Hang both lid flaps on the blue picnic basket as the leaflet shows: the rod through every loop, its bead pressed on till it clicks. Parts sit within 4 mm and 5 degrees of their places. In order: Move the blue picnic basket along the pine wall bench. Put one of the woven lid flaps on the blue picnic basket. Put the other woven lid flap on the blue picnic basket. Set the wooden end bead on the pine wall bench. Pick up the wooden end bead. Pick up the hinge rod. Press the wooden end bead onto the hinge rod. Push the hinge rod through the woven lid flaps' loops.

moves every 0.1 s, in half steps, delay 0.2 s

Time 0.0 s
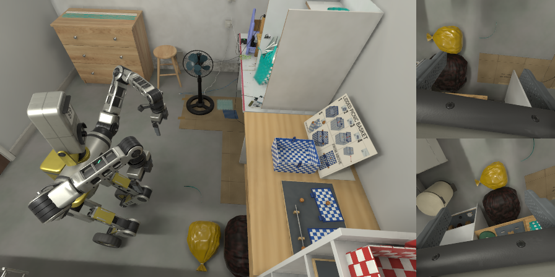C552 R437701350500600500519500598110e382659306 L439722441500600500518500598110e387674491

hold
L489500498500508500500
L470498496500522502500
L449496493500538502500
L434496490500550502500
L430498491500554502500
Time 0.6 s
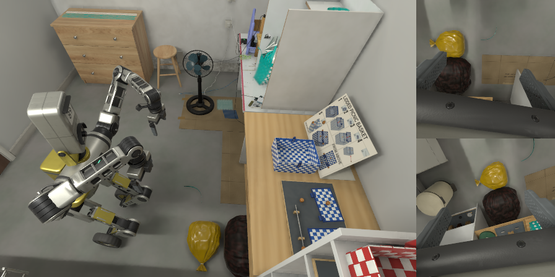C552 R437701350500600500519500598110e382659306 L434722440499600500529500596110e386675492

L432498491503552503500
L443498492503542503500
L457498493500532502500
L474498496500520502500
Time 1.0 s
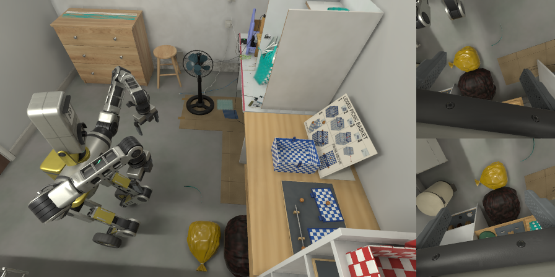C552 R437701350500600500519500598110e382659306 L420722438499600502563499577110e382679496

L489498498500508502500
L498500500
hold
hold
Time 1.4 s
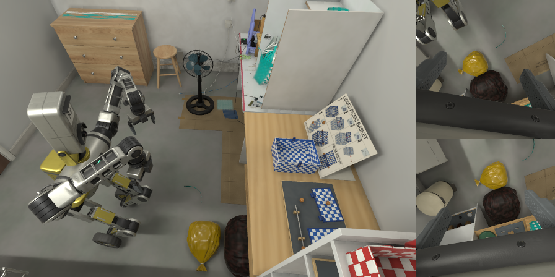C552 R437701350500600500519500598110e382659306 L415721437498600502573500569110e381680498

B500500503
B500500510
B500500519
B500500529
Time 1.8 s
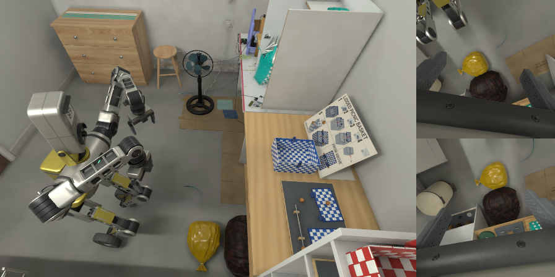C552 R437701351500600500518500598110e382659306 L415721438498600502572500570110e381680498

R500500502 B500500538
B500500547
B500500554
L498500502 B500500561
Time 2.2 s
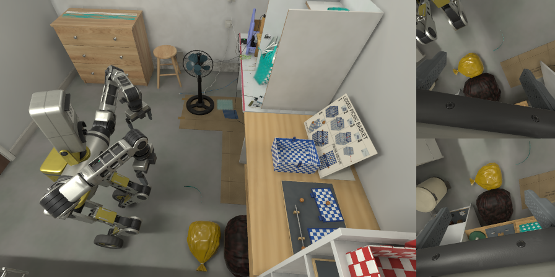C552 R440701360500600500508500600110e388659310 L409721445498600502565500576110e371680501

B500500567
B500500572
B500500576
R500500502 B500500579
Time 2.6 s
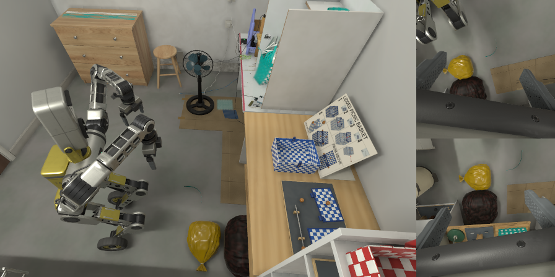C552 R443701380500600500489500599110e401659320 L396721457497600502549500587110e349680504

B500500580
B500500581
B500500580
B500500577
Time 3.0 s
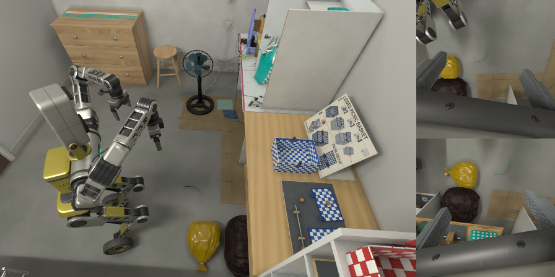C552 R440701407500600500463500593110e418659340 L375721469497600501524500597110e314680501

B500500574
B500500570
R500500498 B500500564
B500500558
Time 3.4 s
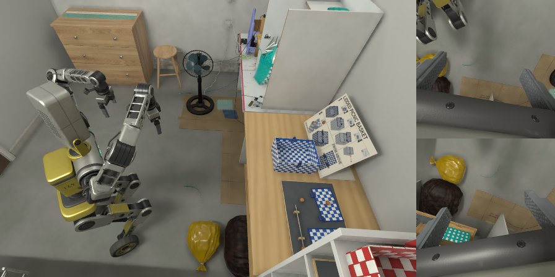C552 R434701427500600500445500584110e424659354 L357721474497600500504500600110e294680494

B500500551
B500500542
L502500500 B500500533
R502500500 B500500524
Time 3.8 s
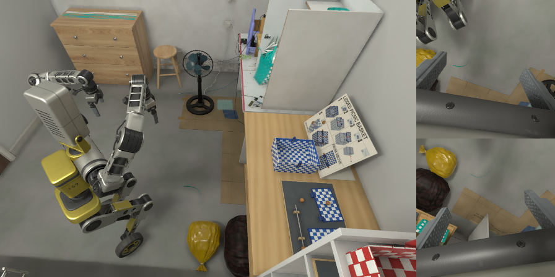C552 R425701441500600500432500573110e428659369 L342721475497600500487500599110e275680484

B500500515
R502500498 L502500500
B504500499
B509500494
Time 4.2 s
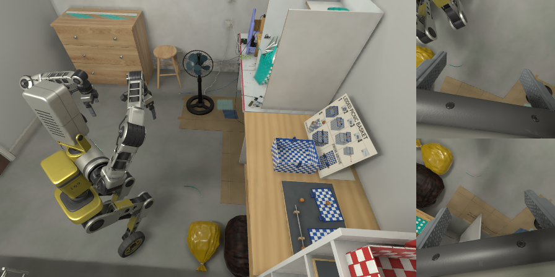C552 R422701446500600500427500569110e429659376 L336721475497600499481500598110e268680478

B516500491
B522500487
B529500484
B534499481
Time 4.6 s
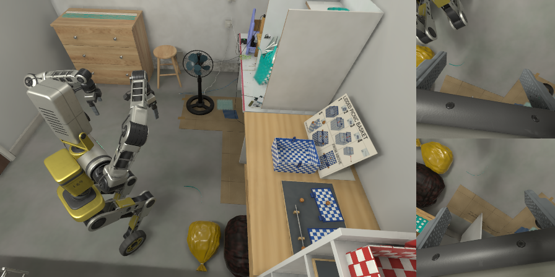C552 R426701448500600500429500570110e432659377 L342721478497600500483500598110e272680482

B539499477
B545499474
B550499471
B554498469
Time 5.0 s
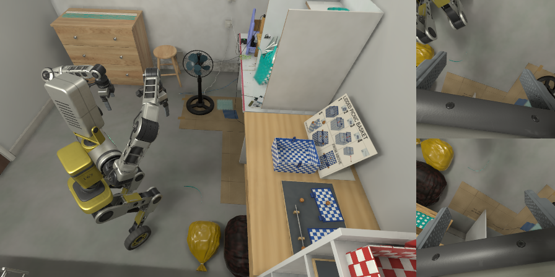C552 R441701453500600500433500574110e441659382 L359721489497600500489500599110e287680496

R502500500 B558498467
B561498465
B565498462
B568498461
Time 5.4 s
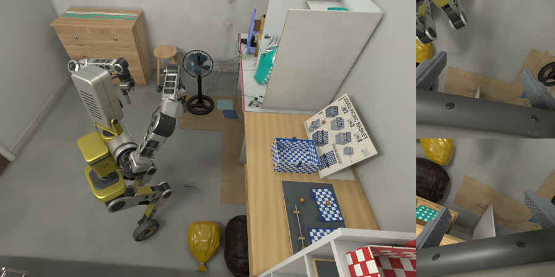C552 R465701460500600500441500580110e458659389 L386721504497600500499500600110e315680517

B570497460
B571497459
B572497458
B573497457
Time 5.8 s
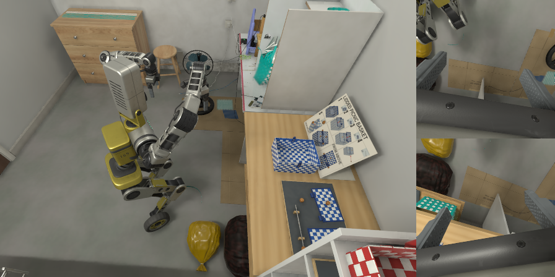C552 R495701466500600500451500587110e479659395 L422721518497600500511500599110e352680539

B573497457
B573497458
B572497459
B570498460
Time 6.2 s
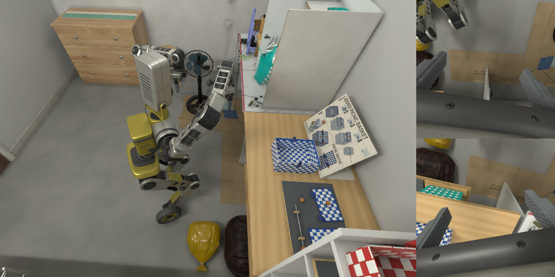C552 R528701467500600500463500593110e502659399 L462721528497600501523500597110e395680558

B567498461
B565498462
B562498464
B558498466
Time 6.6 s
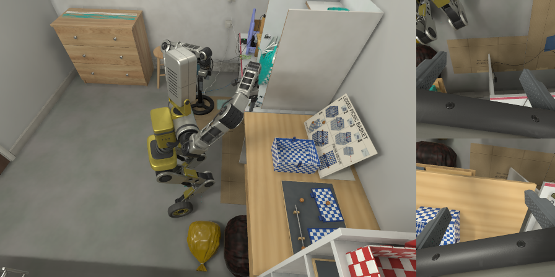C552 R558701465500600500474500597110e525659401 L501721534497600501535500594110e439680571

B554498469
B550498471
B545499474
B540500477
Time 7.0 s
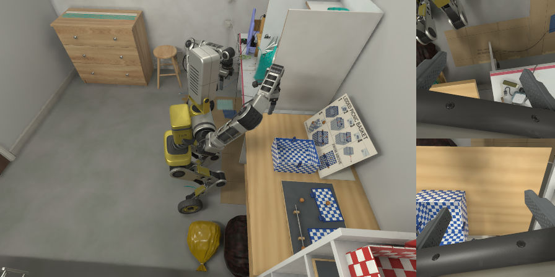C552 R583701459500600500484500599110e545659399 L533721534497600502544500590110e476680578

B534500480
B528499483
R498500500 B523499487
B517500491
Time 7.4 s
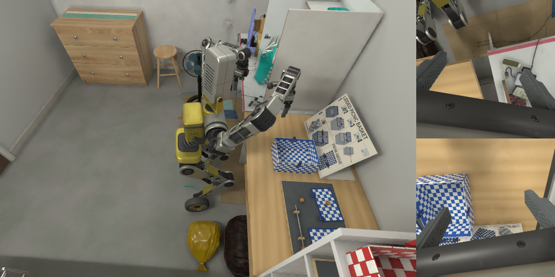C552 R600701455500600500491500600110e558659397 L554721533497600502550500586110e502680581

B510500494
hold
hold
hold
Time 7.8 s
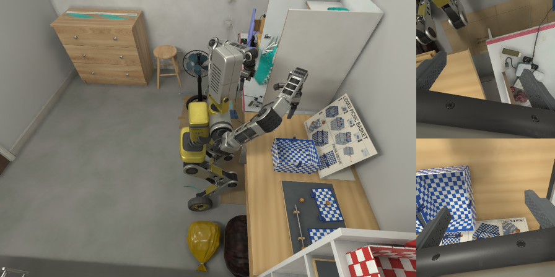C552 R606701453500600500493500600110e563659396 L563721532497600502552500585110e514680581

hold
hold
R514518480500504500500
R530540460500508502460
R543568443499512504460
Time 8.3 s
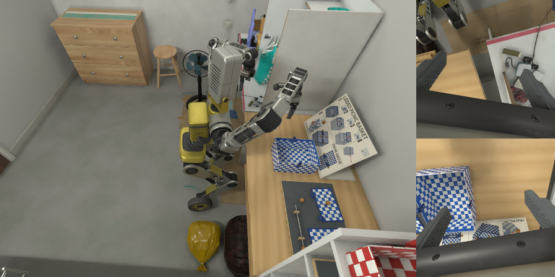C552 R605701453500600500493500600110e563659396 L562721531497600502552500585110e514680581

R546588440499516506460e524530460
R538596450501514506473e521530467
R527590465501510504500e521530475
R514574480e524532478
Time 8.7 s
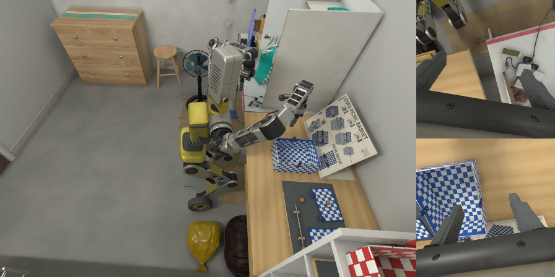C552 R614714442497600500502500600068e568665388 L562721531497600502552500585110e514680581

R505554493500502500500e522530481
R500528498e514518489
R500508500
hold
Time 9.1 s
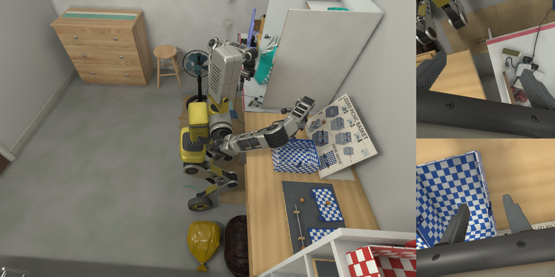C552 R617731437495600500507500600050e572671383 L562721531497600502552500585110e514680581

hold
R500522500
R498546500
R498560500498502502500
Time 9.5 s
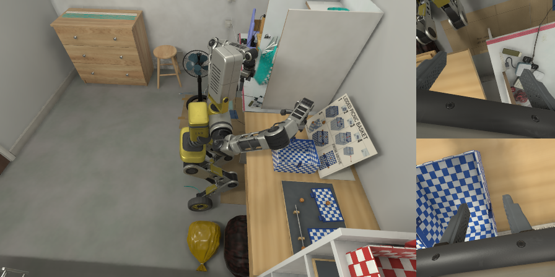C552 R617732437495600501507500600050e573672382 L562721531497600502552500585110e514680581

R498562500
R498556500500500500500
R498540498e506508499
R498522498
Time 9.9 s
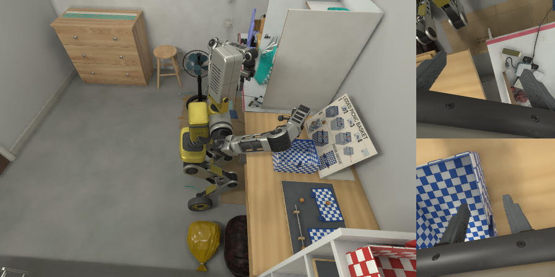C552 R617745437494600500507501600050e576676382 L562721532497600502552500585110e514680581

hold
hold
R500498500500500500460
R500498500500500500460
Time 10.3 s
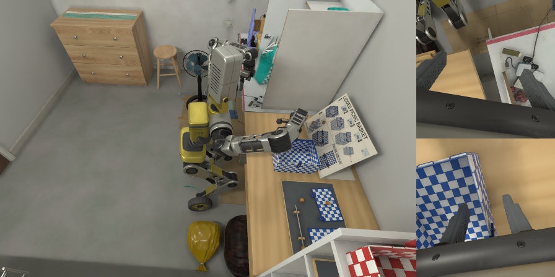C552 R617749437495600500507500600050e577677382 L562721531497600502552500585110e514680581

R500500500500500500460
R500500500500500500486
hold
hold
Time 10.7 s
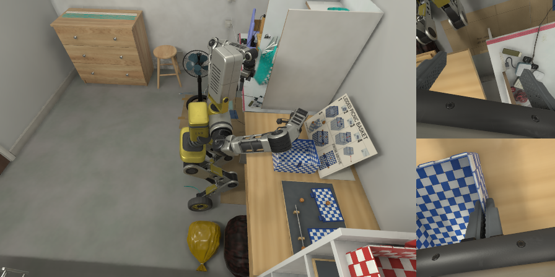C552 R617749437495600500507500600003e577677382 L562721531497600502552500585110e514680581

R498470500
R492438502500498500500
R468414505500492500500e468466495
R441410509500486500500e457460491
R409434514500478498500e453464482
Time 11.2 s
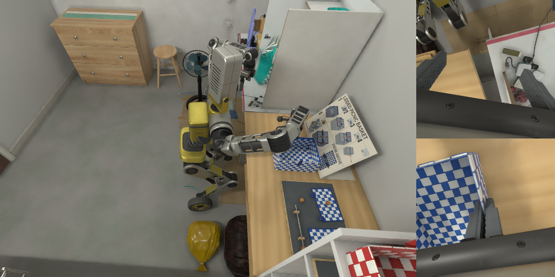C552 R616743437495600500507500600003e575675381 L562721531497600502552500585110e514680581

R385470516498472500500e455474475
R372494513498468500500e459480474
R373506510500466502500e466486477
R397530507500470502500e482494486
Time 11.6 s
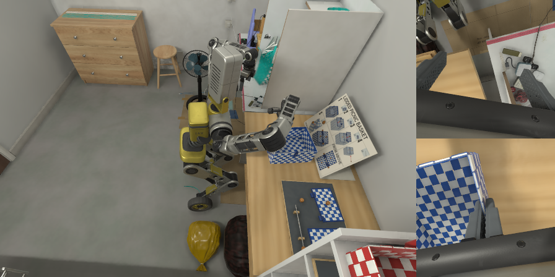C552 R598729440496600500491500600003e565668377 L562721531497600502552500585110e514680581

R427554504498478502500e499502496
R458558503498488502500e511506504
R482548502e513508505
R496526501e509504504
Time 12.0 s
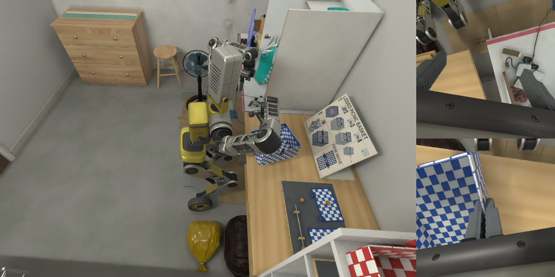C552 R575735441496600498470501595003e561666374 L562721531497600502552500585110e514680581

Re502502502
R500500500
hold
R500502500
R500516500
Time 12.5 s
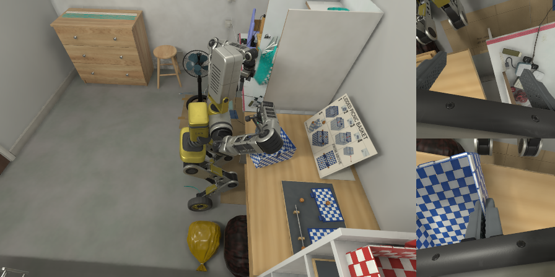C552 R573742442495600498469500595003e563667375 L562721531497600502552500585110e514680581

R500532500500498500500
R502534500
R500528500e510502506
R500516500e503496505
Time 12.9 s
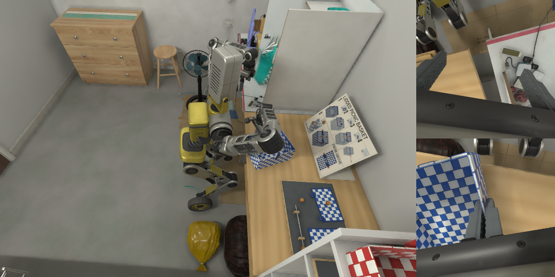C552 R573746442495600498468500595003e564668375 L562721531497600502552500585110e514680581

R500506500
hold
hold
R500500500500500500540
R500500500500500500540
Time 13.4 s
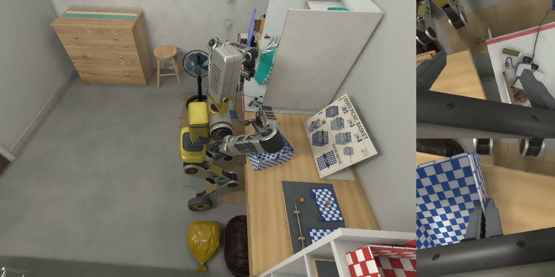C552 R573749442495600498468500595003e566668376 L562721531497600502552500585110e514680581

R500500500500500500540
hold
hold
hold
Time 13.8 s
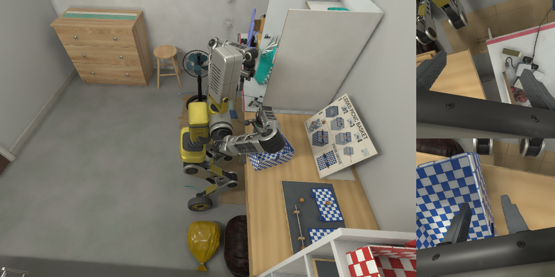C552 R573749442495600498468500595045e566669376 L562721531497600502552500585110e514680581

R502484498500504500500
R504454491498510502500
R506424474499528504500e461492466
R511408450498554511500e450502444
R513410431499574515500e457526426
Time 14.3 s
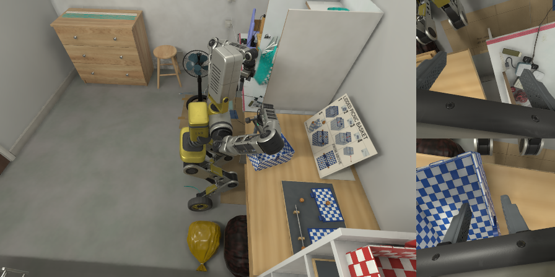C552 R574743440494600498474500596045e564668374 L562721532497600502552500585110e514680581

R515424421502584518500e466546422
R516440418504588518500e465550426
R517452420506590517500e464556432
R519460420507590515500e465566436
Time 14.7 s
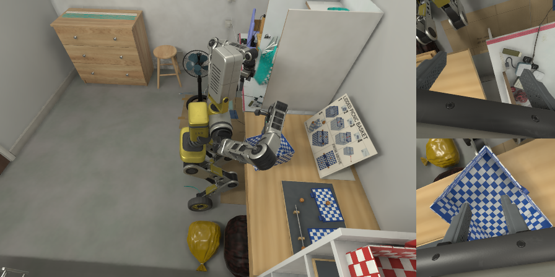C552 R577724425484598506529499596045e555673360 L562721531497600502552500585110e514680581

R521466419509590514500e462568441
R524472417511590512505e461570447
R528478414512590508500e459572454
R535484410513588505500e460576460
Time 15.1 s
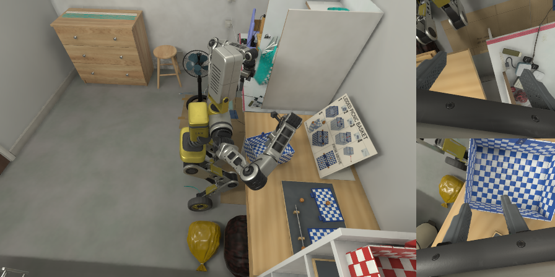C552 R581716408483595525582500557045e546686345 L562721531497600502552500585110e514680581

R540492405515588503500
R547502399515590501500
R551508392512590497500
R558518384511590495500
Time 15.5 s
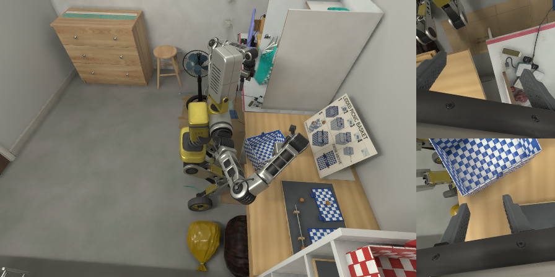C552 R589713388502591541600500494050e538702336 L562721531497600502552500585110e514680581

R563530377511590493500
R567542372508588492500
R569548370505586493500
R569556370502582491500
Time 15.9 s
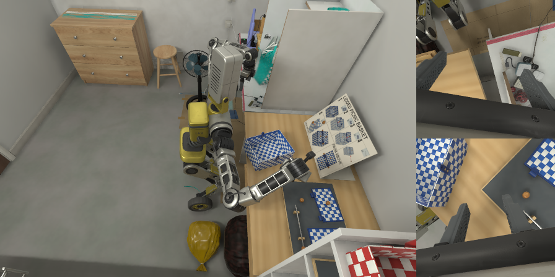C552 R601717363533586538575501434050e530716333 L562721531497600502552500585110e514680581

R569560370500578492500
R569564372500576492500
R568566374498574490500
R564562385496566491500
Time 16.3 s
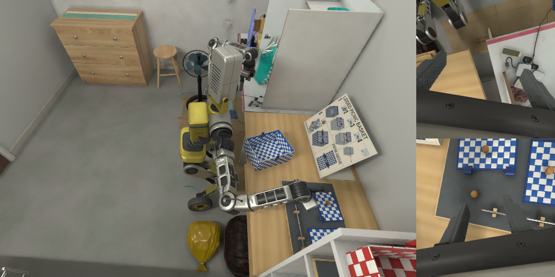C552 R616729335553583515524501403050e527723333 L562721531497600502552500585110e514680581

R558558401496554493500
R547550426497540495500
R538542450497526497500
R527528473497514497500
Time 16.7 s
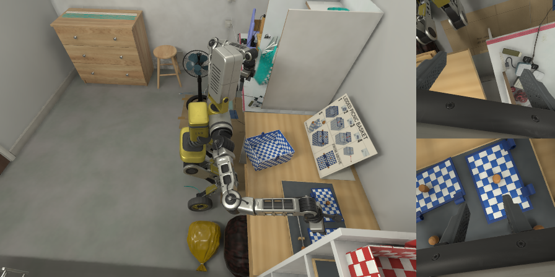C552 R628743312558581489480501402050e529721333 L562721531497600502552500585110e514680581

R512512489
R503502497
hold
hold
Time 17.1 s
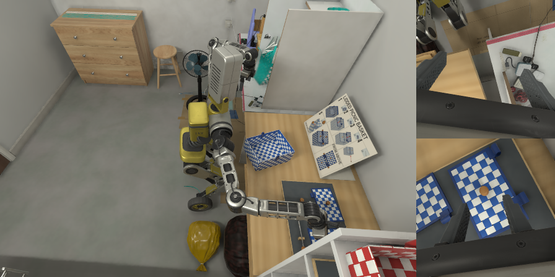C552 R633748307558580483471501404050e532718333 L562721531497600502552500585110e514680581

hold
R514518499
R526538498
R536550494
R537550492
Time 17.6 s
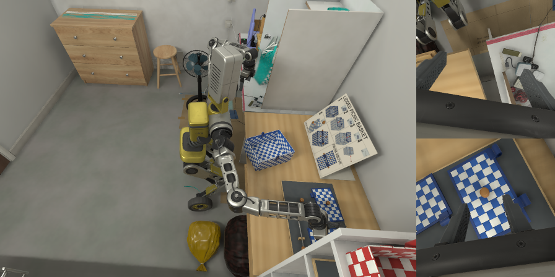C552 R635750307558580483471500404050e533718333 L562721532497600502552500585110e514680581

R531542493
R523532495
R513518495
hold
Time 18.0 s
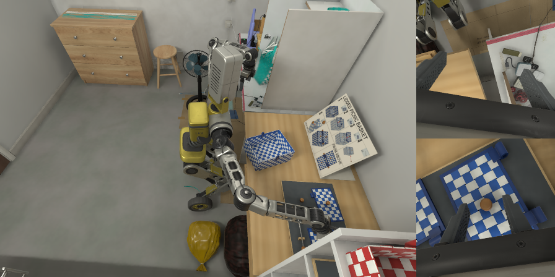C552 R642760305558580483471500404050e540715335 L562721531497600502552500585110e514680581

hold
R500498500500500500460
R500498500500500500460
R500500500500500500460
R500500500500500500480
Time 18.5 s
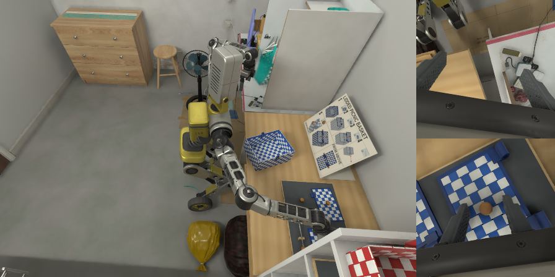C552 R643762305558580483471500404050e542714336 L562721531497600502552500585110e514680581

hold
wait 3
R497472507500496500500
R495442515500492500500
R487420542500480500500
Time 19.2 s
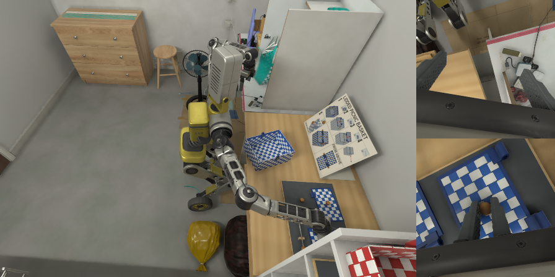C552 R643761305558580483471500404016e542714336 L562721531497600502552500585110e514680581

R477416571500466502500
R468424595500452502500
R463440611501442504500
R457456620501438504500
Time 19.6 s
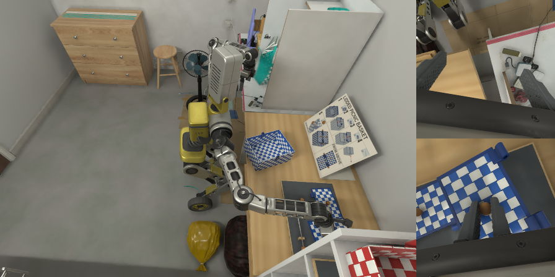C552 R640746314560580491486500401016e538714335 L562721531497600502552500585110e514680581

R455466627501436504500
R451472628498436502500
R446476625498438502500
R441476622500440502500
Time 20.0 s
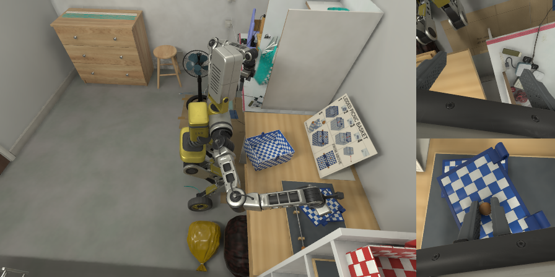C552 R631736339556581517529500404016e533717334 L562721531497600502552500585110e514680581

R437478621503442503500
R430480618502444502500
R427480615500446502500
R423480612502448502500
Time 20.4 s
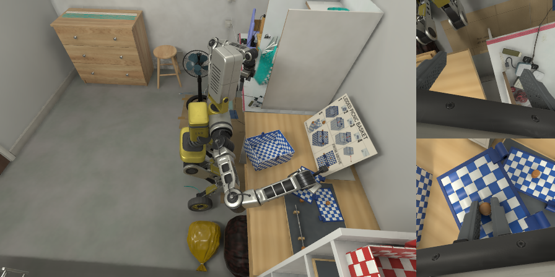C552 R619730365543582538568499426016e531717333 L562721531497600502552500585110e514680581

R420482610502450502500
R417486607504452499500
R415488605504454499500
R413492604504456501500
